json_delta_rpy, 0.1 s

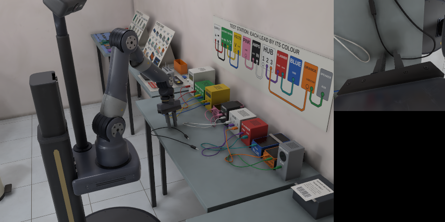R 385 113 816, 5 -24 -97, -98 -19 0, 24. Base. Camera -89 -1303 1638, 27 85 -45, 95 -32 -4

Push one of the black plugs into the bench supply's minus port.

{"arm": {"position": {"x": -0.2, "y": -1.0, "z": 5.8}, "rotation": {"roll": -0.5, "pitch": -0.3, "yaw": 0.5}}}
